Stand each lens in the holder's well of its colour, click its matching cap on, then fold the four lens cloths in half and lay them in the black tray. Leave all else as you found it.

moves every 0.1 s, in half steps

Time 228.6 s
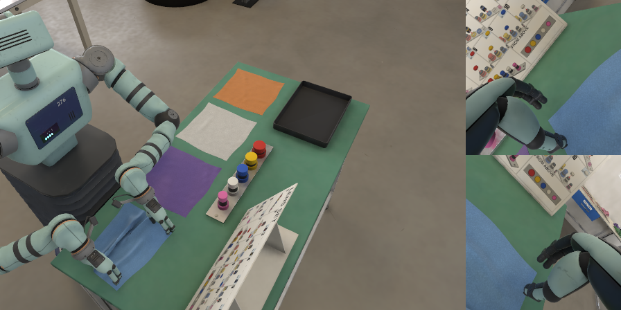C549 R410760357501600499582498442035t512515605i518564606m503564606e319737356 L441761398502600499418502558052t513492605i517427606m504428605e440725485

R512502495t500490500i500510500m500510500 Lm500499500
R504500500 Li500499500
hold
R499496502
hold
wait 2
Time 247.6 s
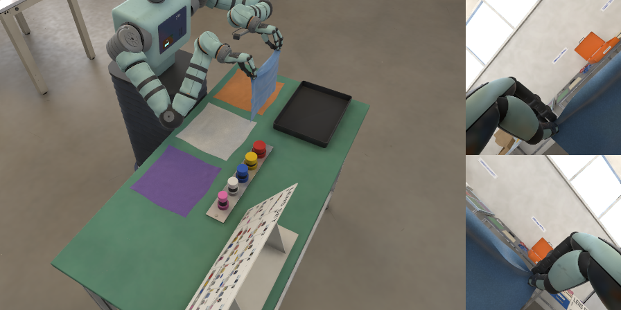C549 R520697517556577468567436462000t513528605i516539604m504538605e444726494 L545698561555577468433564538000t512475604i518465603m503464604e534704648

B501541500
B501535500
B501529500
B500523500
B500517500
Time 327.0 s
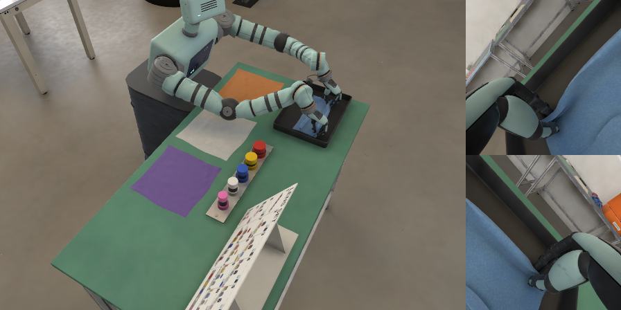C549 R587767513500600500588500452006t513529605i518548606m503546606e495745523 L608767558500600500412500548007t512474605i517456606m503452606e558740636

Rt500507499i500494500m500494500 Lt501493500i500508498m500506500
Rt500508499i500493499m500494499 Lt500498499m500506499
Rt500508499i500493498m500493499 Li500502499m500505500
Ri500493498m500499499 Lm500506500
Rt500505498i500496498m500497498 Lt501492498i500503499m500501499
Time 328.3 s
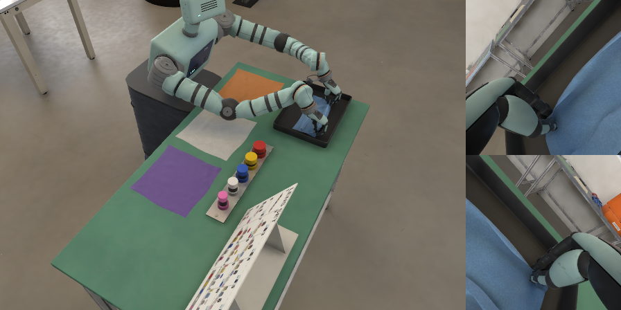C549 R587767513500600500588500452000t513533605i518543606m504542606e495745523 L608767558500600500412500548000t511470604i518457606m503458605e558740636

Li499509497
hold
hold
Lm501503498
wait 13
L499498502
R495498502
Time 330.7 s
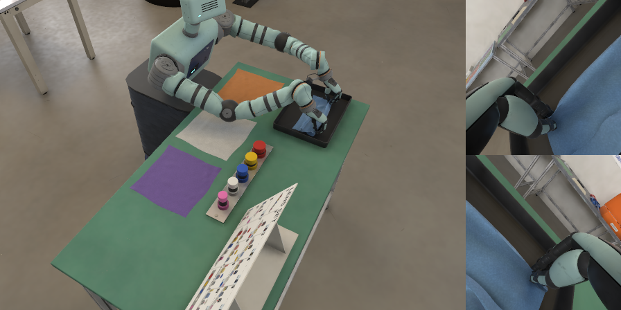C549 R586765513502600499588498452000t513533605i518543606m504541606e494746523 L608765558502600499412502548000t511470604i518459605m504457605e558739637

R492484503498500495500 L495482502497500496500
R492484503497500496500 L495482502498500495500
R491480505497500496500 L495482502498500495500
R489476504496500494500 L494478504496500494500
R488476505495500491500 L494474504495500493500
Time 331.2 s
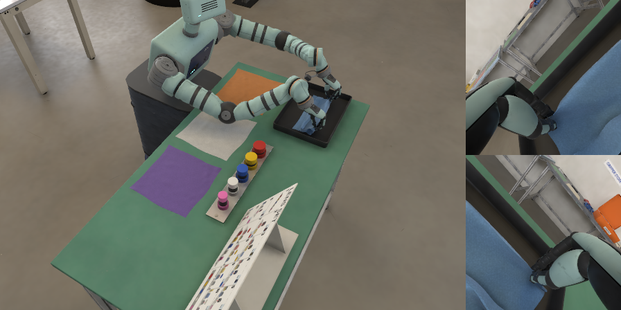C549 R585760514507600496587492452000t513533605i518543606m504541606e493748522 L608761558507600496413508548000t511470604i518459605m504457605e559739639

R488476505495500491500 L492474503495500491500
R489476504496500494500 L492474503495500491500
R489474504496500494500 L492474503495500493500
R490474506495500491500 L492476503496500494500
R491478505495500491500 L492478503497500492500
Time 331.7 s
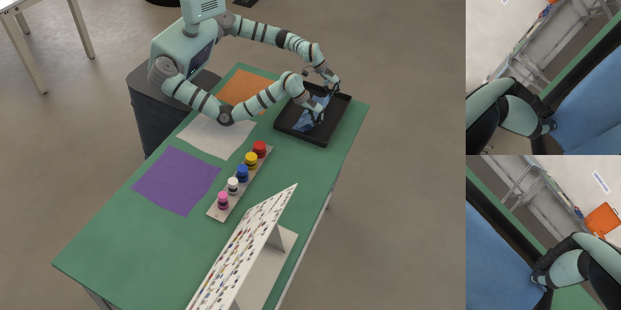C549 R583754515515599492586483452000t513533605i518543606m504541606e492751521 L606755559514599492414516548000t511470604i518459605m504457605e560738642

R491482505496500494500 L494478504496500494500
R492486503 L496484503497500496500
R495490502 L497490501499500497500
R495492502498500499500
hold
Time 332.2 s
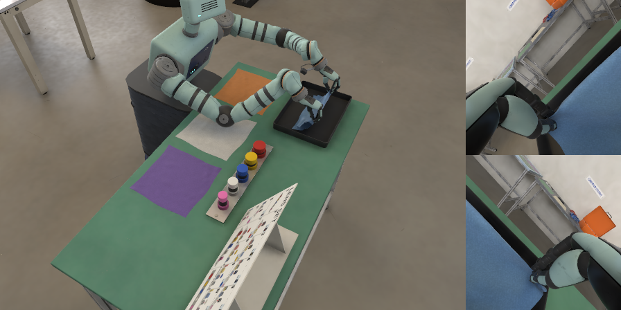C549 R582751516518598490586479453000t513533605i518543606m504541606e491752521 L606752559518598490414520547000t511470604i518459605m504457605e560738643

R497498501
hold
hold
R497494501 L497494501
R496480500e501486507 L495478502498500499500e494492495
R495460502501500498500e498468523 L495458502e485478490
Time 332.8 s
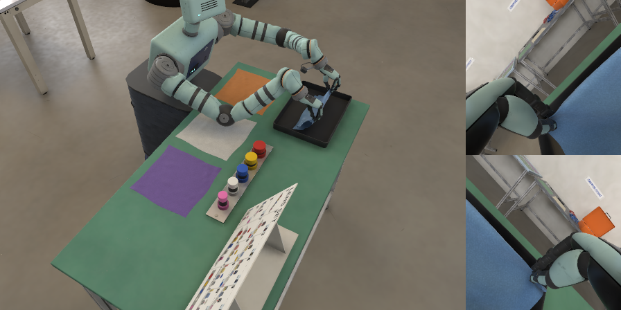C549 R582749516518598490586479453000t513533605i518543606m504541606e491751521 L606749559518598490414521547000t511470604i518459605m504457605e560737643

R494444504499500497500e494450535 L495444502499500497500e477468484
R492440503e495440538 L492442503e473464482
R495450502e493440532 L495450502e473464482
R498462499e491442527 L500462500e473466482
R501468498e492444525 L501468498e471468482
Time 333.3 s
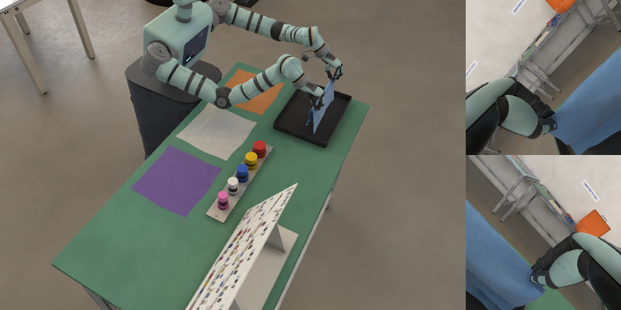C549 R582735516519598490586478453000t513533605i518543606m504541606e489736531 L606735559519598490414521547000t511470604i518459605m504457605e553727639

R501478498500500500500e490446524 L499478497502500501500e471472482
R498494499502500501500e494468522 L498494499e476490481
Re500490513 L498502499e486506487
R498502499
hold
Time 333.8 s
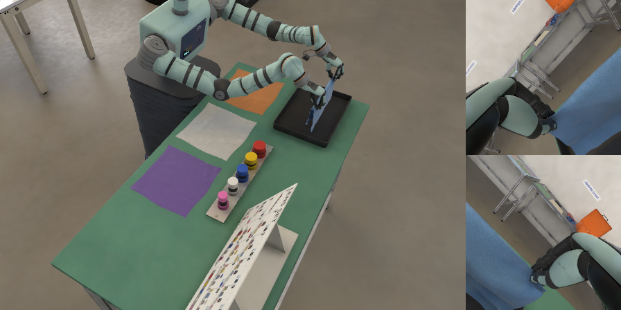C549 R582735516518598491586480453000t513533605i518543606m504541606e488730536 L606735559518598490414520547000t511470604i518459605m504457605e548725636

hold
hold
hold
hold
hold
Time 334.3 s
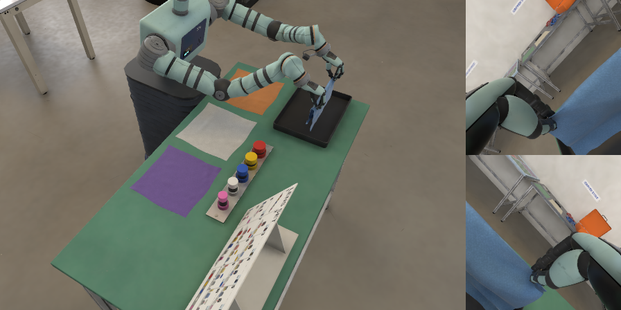C549 R582734516518598490586479453000t513533605i518543606m504541606e488730536 L606734559518598490414521547000t511470604i518459605m504457605e548725636

hold
hold
hold
hold
hold
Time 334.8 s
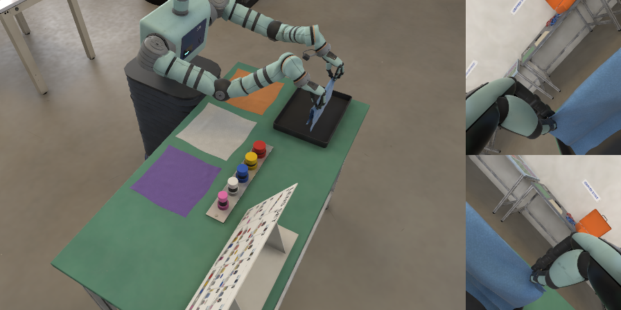C549 R582734516518598490586479453000t513533605i518543606m504541606e488730535 L606734559518598490414521547000t511470604i518459605m504457605e548725636

hold
R497496501
hold
hold
hold
hold
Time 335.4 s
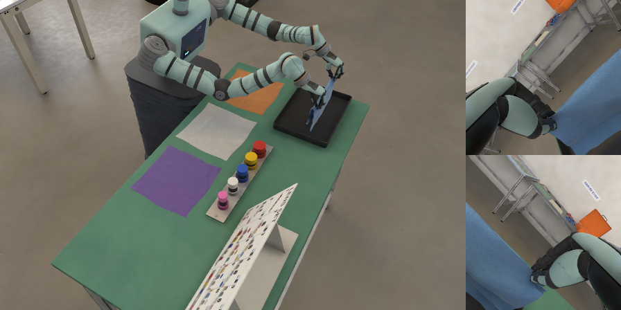C549 R582734516518598490586479453000t513533605i518543606m504541606e488730536 L606734559518598490414521547000t511470604i518459605m504457605e548725636

hold
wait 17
Re500492487
Re493486463
Re490478446
R496496500500500500500e490470444
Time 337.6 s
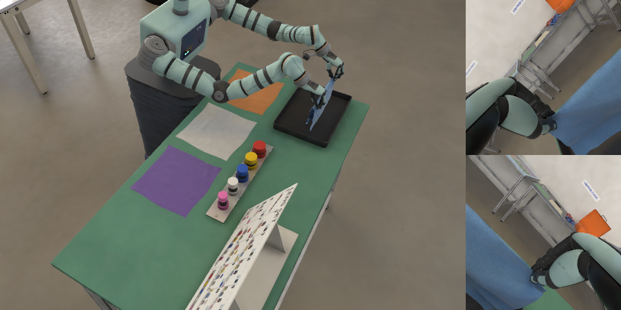C549 R582734516518598490586479453000t513533605i518543606m504541606e487728529 L606734559518598490414521547000t511470604i518459605m504457605e548725636

Re490464444
Re490458448
Re490452453
Re491446458
Re492442465
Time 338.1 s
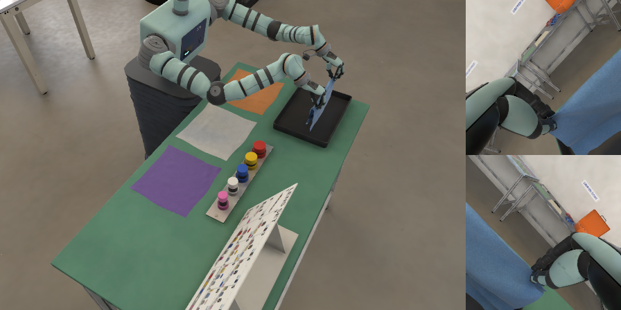C549 R582734516519598489585479453000t513533605i518543606m504541606e484717515 L606734559518598490414521547000t511470604i518459605m504457605e548725636

Re494446475
R496496500
hold
hold
R497496501
hold
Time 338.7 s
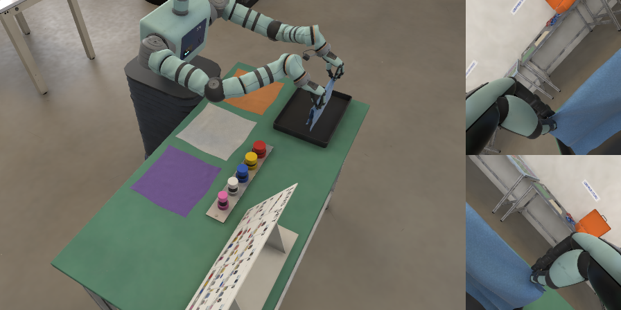C549 R582734516518598490586479453000t513533605i518543606m504541606e483710511 L606734559518598490414521547000t511470604i518459605m504457605e548725636

hold
R500496500499500497500 L500496500498500499500
R503498499497500496500 L503496499497500496500
R509498495495500491500 L509498495495498491500
R515498492493500488500 L515498492491500487500
R519498489490500484500 L520498492490500484500
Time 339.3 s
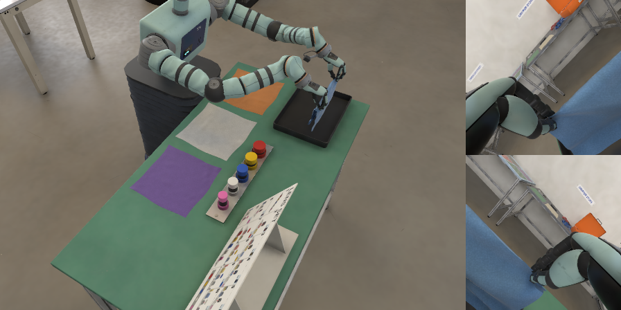C549 R585734515524596487584473454000t513533605i518543606m504541606e483711512 L609734557524596487416528546000t511470604i518459605m504457605e548725637

R520498490488500479500 L522498491489500481500
R522498491488500479500 L523498489488500479500
R523498489487498480500 L523498489488500479500
R523500489488498479500 L522500491488500479500
R520502490490500480500 L520500490487500480500
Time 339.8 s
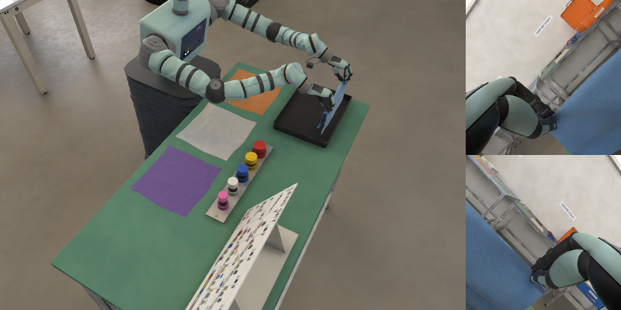C549 R593734511542588477577452458000t513533605i518543606m504541606e483714513 L617734554542588477423547542000t511470604i518459605m504457605e548728638

R516504490491502482500 L518504491490500484500
R512506493491500487500 L514508494494500486500
R509510495494500490500e506502510 L506510496494500490500
R503514499497500492500e505504507 L501512498495500493500
R498514499498500495500 L501516498496500494500
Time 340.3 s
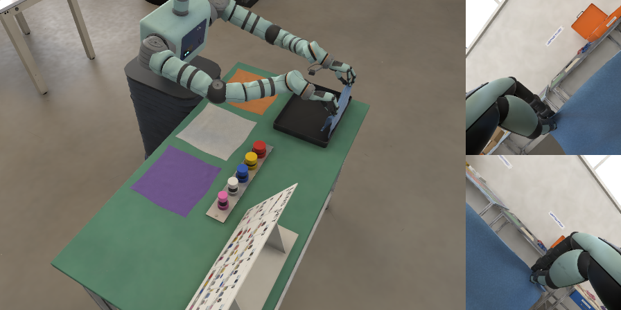C549 R597737509552581472571441461000t513533605i518543606m504541606e484716515 L621737552551581472429558539000t511470604i518459605m504457605e547731638

R498516499497500496500 L500516500
R497516501 L497516501499500497500
R496516500499500497500 L497516501499500497500
R492514503500500500500 L494514504
R488512505 L488512505
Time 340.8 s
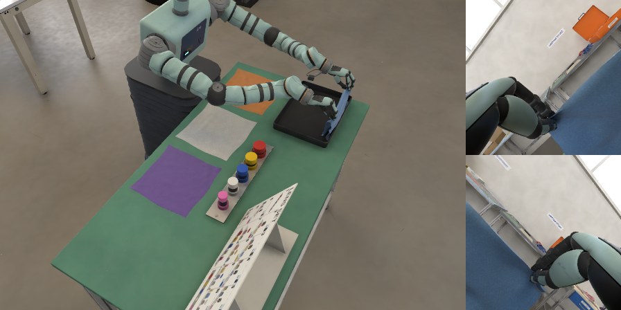C549 R597743509553580471570440462000t513533605i518543606m504541606e484719516 L621743552553580471430560538000t511470604i518459605m504457605e545734638

R486510506501500503500 L485510508501500503500
R483510507503500504500 L485508508502500505500
R480508508503500504500 L485508508502500505500
R482506509503500504500 L484508510505500504500
R481506511505500504500 L481506511505500504500
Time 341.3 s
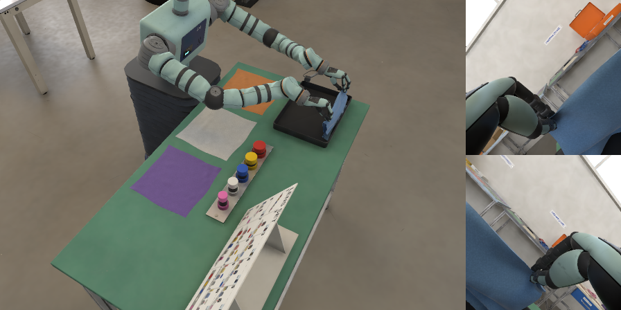C549 R594746511551582472572442461000t513533605i518543606m504541606e481722514 L617746554550582473428557539000t511470604i518459605m504457605e544737641

R479506512504500506500 L479504512502500505500
R477504511502500505500 L476504513502500505500e501504512
R476502513502500505500 L476502513503500504500
R476502513502500505500 L479502512505500504500
R479504512505500504500 L479504512504500506500
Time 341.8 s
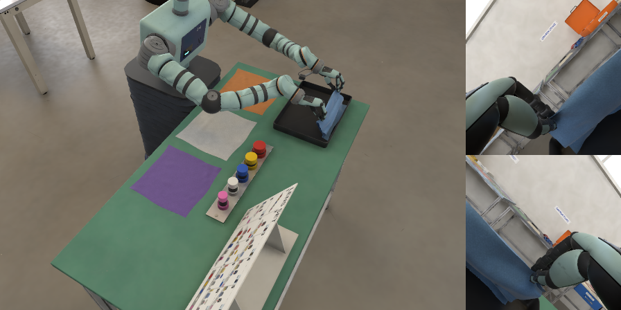C549 R588748514546585474575447460000t513533605i518543606m504541606e479724511 L612748557546585475425553541000t511470604i518459605m504457605e544739645

R479504512505500504500 L479504512502500505500
R477504511502500505500 L479502512502500505500
R479504512502500505500 L479504512504500506500
R478506514504500506500e495500496 L477506511504500506500
R479506512504500506500 L477506511504500506500
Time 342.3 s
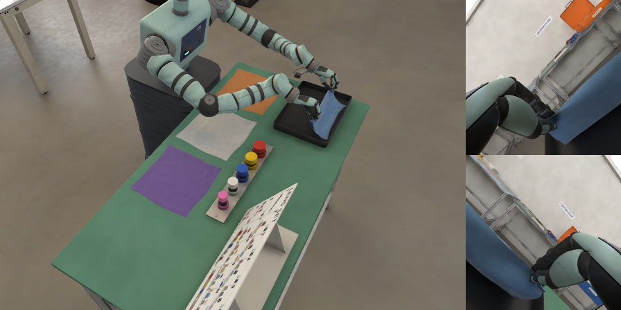C549 R582750517542588477577452458000t513533605i518543606m504541606e476726508 L606751560541588477423547542000t511470604i518459605m504457605e543742648

R479506512504500506500 L479506512505500504500
R479508512504500506500 L479508512503500504500
R480506510 L480506510502500505500
R488502507501500503500 L488502507
hold
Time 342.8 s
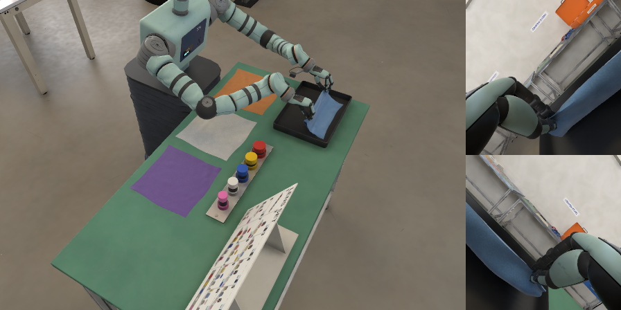C549 R577753520538590479579456457000t513533605i518543606m504541606e474728507 L601753563538590479421543543000t511470604i518459605m504457605e541744650

hold
R497496501
R495496502 L497496501
R488500505502500501500 L488500505503500504500
R482506509505500504500 L482506509504500506500
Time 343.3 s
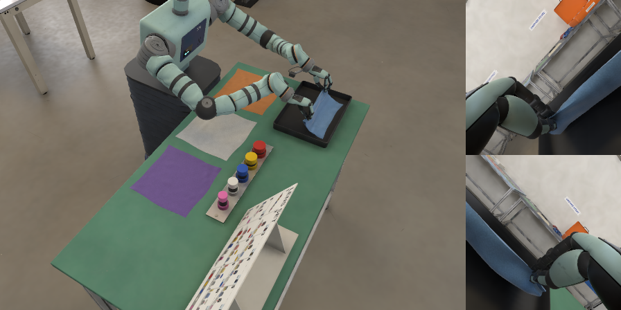C549 R576754521537591480580458456000t513533605i518543606m504541606e474728507 L600754564536591480420541543000t511470604i518459605m504457605e541745650

R480508510504500506500 L480508510502500505500
R481508511504500506500 L481508511502500505500
R482508509504500506500 L481508511504500506500
R482508509504500506500 L482508509504500506500
R482510509504500506500 L482510509504500506500
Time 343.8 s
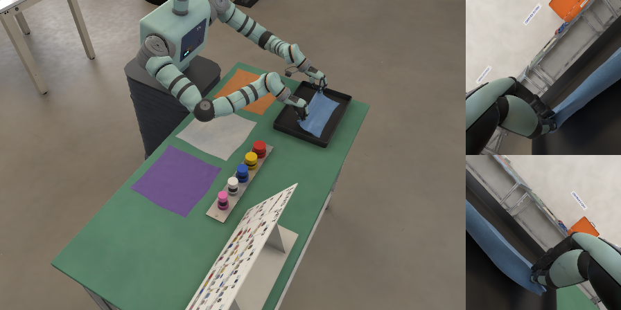C549 R571757523531593483582464455000t513533605i518543606m504541606e472731506 L595757566531593482418536544000t511470604i518459605m504457605e540747652

R482508509504500506500 L482510509504500506500
R482508509504500506500 L482508509504500506500e502500505
R482510509502500505500e499500497 L484508510504500506500
R484510510502500505500 L484508510504500506500
R485508508504500506500 L484508510504500506500
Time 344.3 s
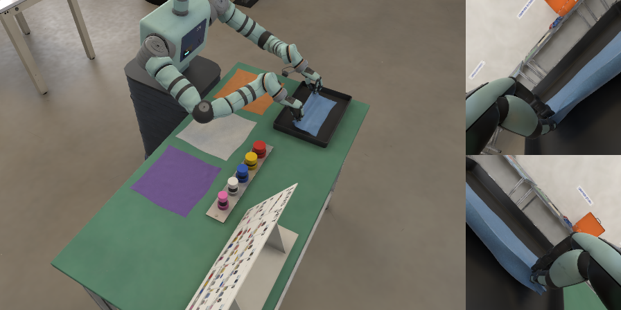C549 R567760526527595485584469455000t513533605i518543606m504541606e471732505 L591760569526595485416530545000t511470604i518459605m504457605e539748654

R485508508504500506500 L485510508505500504500
R485508508504500506500 L486508506505500504500
R485508508 L486508506502500505500
R486508506503500504500 L486508506502500505500
R486508506502500505500 L487508509503500504500
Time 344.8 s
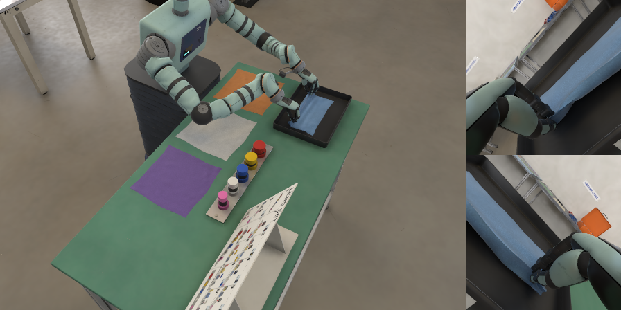C549 R563764528522597488585475454000t513533605i518543606m504541606e469734505 L587764571521597488415524546000t511470604i518459605m504457605e538750655

R488508507502500505500 L487508509503500504500
R488506507503500504500 L488506507503500504500
R488504505503500504500 L488504505503500504500
R491504505 L492502503
R494502504 L495500502501500503500
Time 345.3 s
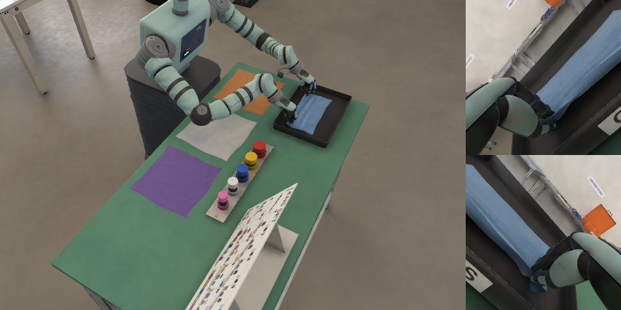C549 R561766529519598490586479453000t513533605i518543606m504541606e469735505 L585766572518598490414521547000t511470604i518459605m504457605e537751656

R496498503502500501500
L497498501
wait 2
Lt502489497
Rt501509497i499496498m500498498 Lt502492498i499503499m500501499
Rt500502498i499502499m500504499 L497496501t502497499i500495501m500497500
Rt500497499i500508500m500508499 Lt501500500i500490501m500494500
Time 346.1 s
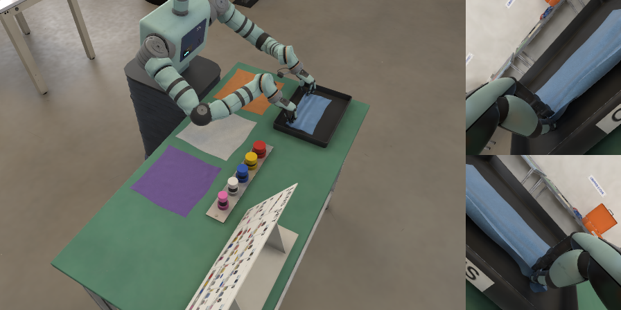C549 R561766529518598491586480453000t512533605i518544606m504542605e469735505 L585766572518598490414520547000t511470604i517458605m503456605e537751656

Rt500496500i500506500m500508500 Lt501501500i500492500m500493500
Rt500495500i500506500 Lt501502500i500492499m500495500
Rt500497500i500502500 Li500496499m500498500
Li500499500
Rt500497500i500502500m500502500 Lt500503500i500498500m500497500
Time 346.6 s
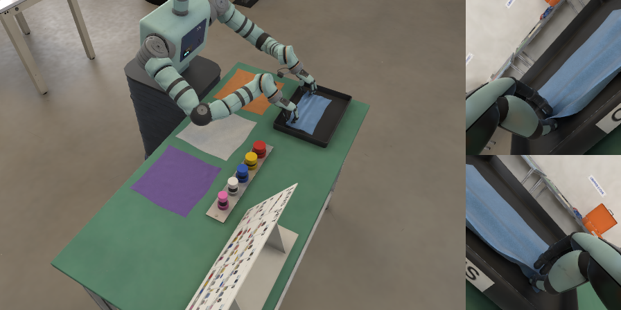C549 R561766529518598491586480453009t512529604i518550605m504550605e469735505 L584766572518598490414520547008t513471604i518450605m503450605e537751656

R498496499t500496500i500503500m500504500 Lt500504500i500497500m500496500
hold
R497496501
Rt500498500i500502500m500502500 Lt500503500i500497500m500497500
R497496501t500498500i500502500m500502500 L499494502m500498500
R497494501t500497500i500503500m500502500 Lt500503500i500497500m500497500
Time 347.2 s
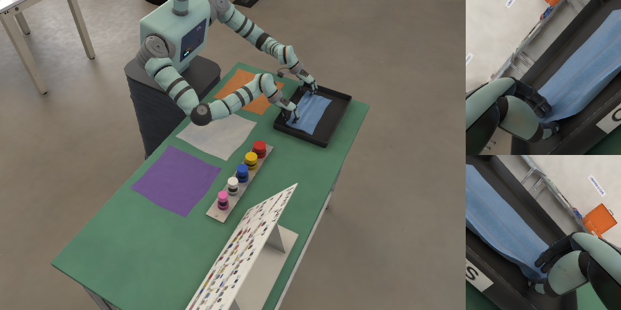C549 R561766529518598491586480453017t512524604i518554605m504555605e468735505 L585766573518598490414520547018t513476604i518445605m503445605e537751656

Rm500502500 L497494501
R497494501
R497494501 L498494499
R497494501i500501500m500501500 L498492499t500501500i500499500
R497492501 L497490501
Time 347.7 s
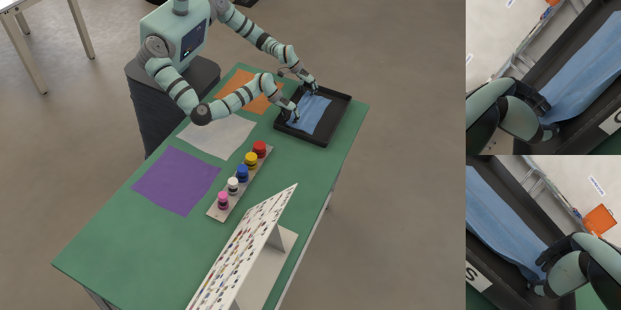C549 R561765529518598491586480453022t512522604i518556605m504557605e469735505 L585765572518598490414520547022t512477604i518444605m503443605e537751656

R497488501t501499500i500501500m500501500 L497488501t500502500i500499500m500499500
R497486501i500501500 L497486501
R497484501t501498500i500502500m500502500 L495486502t500502500i500498500m500498500
R497482501t500498500 L495484502
R496482503499500502500t500497500i500502500m500502500 L497482501t500502500i500497500m500498500
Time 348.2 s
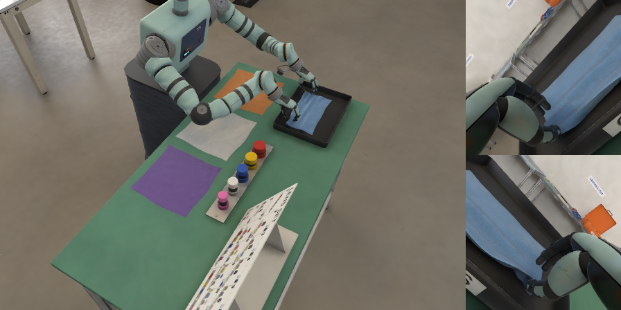C549 R561762529518598490586479453025t513521604i518558605m504559605e469734505 L584762573518598490414520547026t512480604i518442605m503441605e537751655

R495480502501500503500 L497480501503500504500
R497478501504500506500t500497500i500502500m500502500 L497476501504500506500t500503500i500497500m500497500
R497476501505500507500i500502500m500503500 L497474501504500506500
R497472501504500506500t500498500i500502500 L497474501504500506500t501503500i500498500m500497500
R497474501503500508500t500498500i500503500m500503500 L496476503505500507500t501503500i500498500
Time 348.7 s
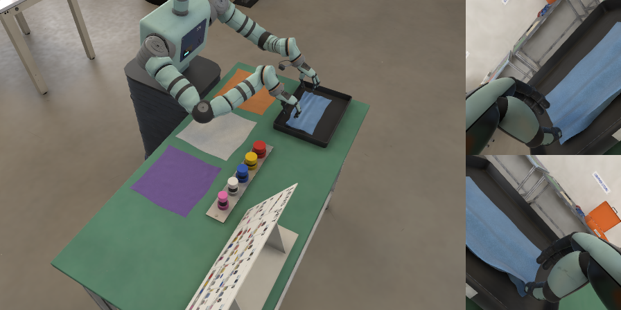C549 R560757530513599493587485453031t513517604i518561605m504562606e471731505 L584757573513599493413515547032t512482604i518438605m503438605e539748652

R496480503504500506500t500498500 L496476503504500506500m500498500
R496484503503500504500t500498500 L497482501502500505500
R496488500501500503500 L497490501
hold
R498496499 L498494499
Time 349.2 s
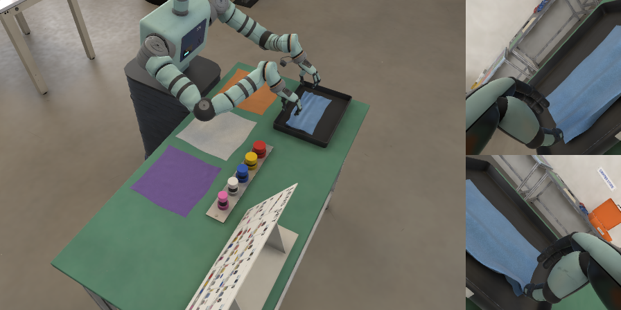C549 R560754530509599495587489453035t512515604i518563605m504564606e472729505 L583754573509599495413510547036t513485604i518437605m503436605e540746651

hold
L497496501
R497496501
R496482503e500494509 L497482501e495488496
R496464503e497486521 L497464501e486472491
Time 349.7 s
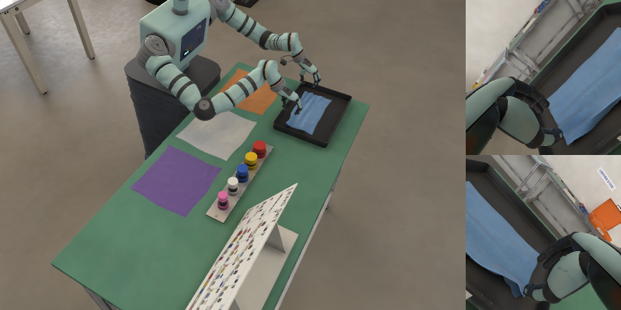C549 R560751530509599495587489453035t512515604i518563605m504564606e472728506 L584751573509599495413510547036t513485604i518437605m503436605e540745650

R496448500e492478530 L496448503e481460489
R495442502e494476535 L494442504501500498500e478458485
R496448503e495476533 L495448502e478458485
R498460499e494474530 L498460499e480460490
R500466500e492476530 L501464498e480462490
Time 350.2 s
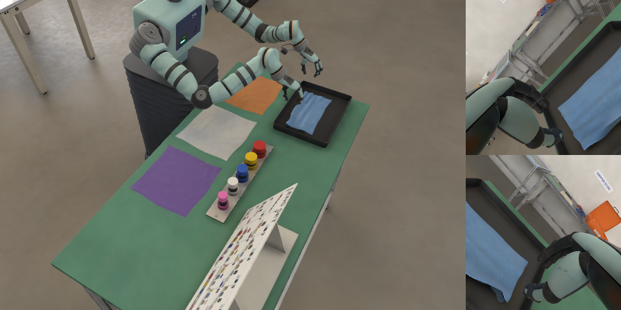C549 R559738530509599495587490453036t512515604i518563605m504564606e470722514 L583738573509599495413511547036t513485604i518437605m503436605e535734647

R500468500e494480535 L500468500e477466489
R497478501e492486539 L497478501e474470490
R497492501e495502533 L497492501500500500500e478488490
R497500501e500508518 Le489500490
hold
